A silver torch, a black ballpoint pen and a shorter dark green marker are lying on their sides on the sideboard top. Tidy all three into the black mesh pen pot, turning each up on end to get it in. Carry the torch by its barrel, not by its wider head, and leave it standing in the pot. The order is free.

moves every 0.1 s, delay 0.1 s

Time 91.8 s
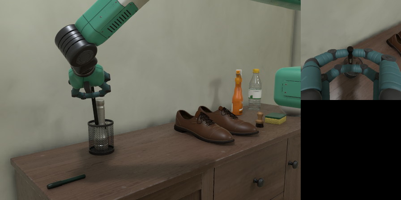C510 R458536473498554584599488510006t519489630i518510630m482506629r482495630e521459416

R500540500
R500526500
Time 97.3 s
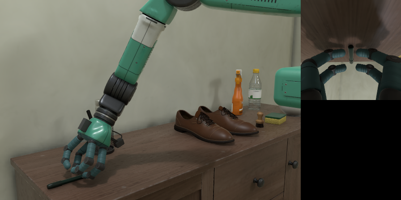C510 R453580425455581463564500423017t519484630i518517631m482516631r482484631e523466436

Rt500503500i500495500m500495500r500505500
Rt500503500i500495500m500495500r500505500
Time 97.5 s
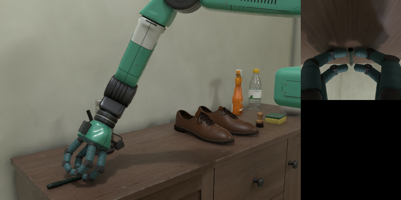C510 R453581425455581463564500423012t519486630i518514630m482513631r482486631e522467436

Rt500503500i500495500m500495500r500505500
Rt500498500i500500501m500495500r500505500
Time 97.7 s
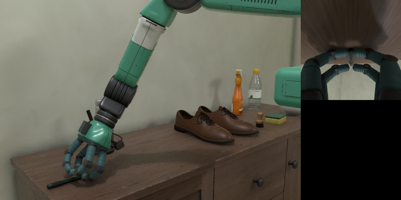C510 R453581425455581463564500423008t519488630i518512630m482510631r482490631e522467436

Ri500501500m500495500r500505500
Rt500501500i500498499m500498499r500502499
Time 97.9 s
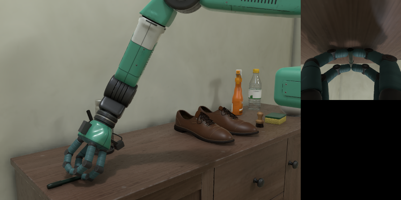C510 R453581425455581463564500423008t519487630i518511631m482508631r482492631e522467436

Rt500505498i500493497m500495496r500505496
Rt500508497i500488494m500491493r500509493
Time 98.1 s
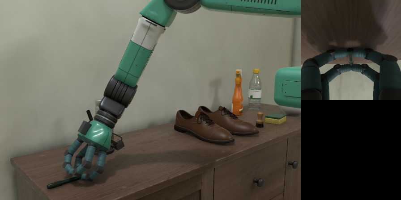C510 R453581425455581463564500423007t519487630i518511630m482507631r482493631e522467436

R500499500502499501500t500508496i500488493m500490493r500510493
R501496501504497501500t500508496i500487493m500490494r500510494
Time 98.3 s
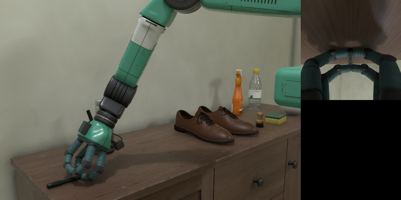C510 R453581425455581463564500423005t519488630i518510630m482506629r482494629e522468436

R501491503507495502500t500507497i500489494m500491495r500509495
R502487505511492502500t500504498i500492496m500495497r500505497
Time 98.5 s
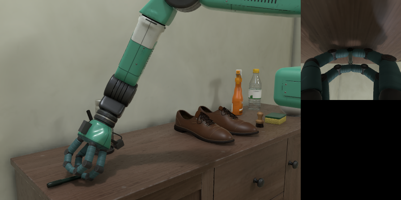C510 R453580425455582465565503424005t519489630i518510630m482506629r482494629e522467436

R502484507515490503500t500503499i500494497m500496499r500504499
R503481509517489503500m500496498
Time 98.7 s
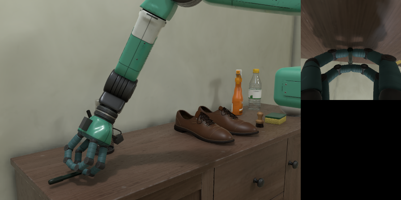C510 R454578427456584469569510429005t519489630i518510631m482506629r482494629e523464435

R503481511518488503500r500504498
R504481512518488502500t500504498
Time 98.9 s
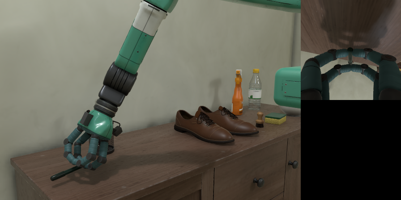C510 R454575428456586474573517434005t519488631i518510631m482506630r482494630e523459434

R504482512518488502500
R504482512518488502500
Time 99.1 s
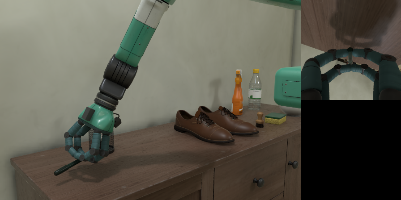C510 R455571431457588482579527445005t519489631i518510631m482506630r482494630e525455432

R505483513518488502500
R505483514518488502500
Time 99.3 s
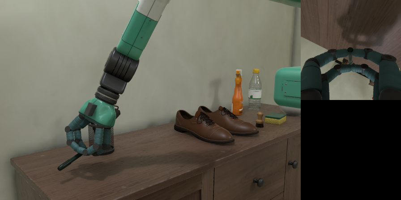C510 R456567434457590489582534455005t519489631i518510631m482506630r482494630e526450431

R505484514518487502500
R505484514518487502500
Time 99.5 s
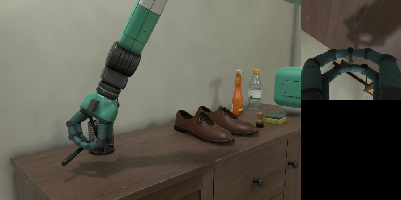C510 R457564437456590496585540466005t519489631i518510631m482506630r482494630e527447430

R505484514518488502500
R506484515519488501500
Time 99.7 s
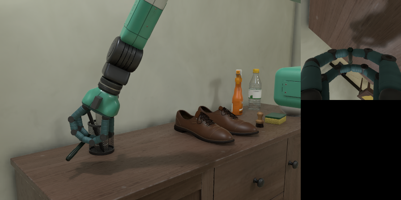C510 R458561440455589503587544479005t519489631i518510631m482506630r482494630e528444429

R506485515519488501500
R506485515518488501500
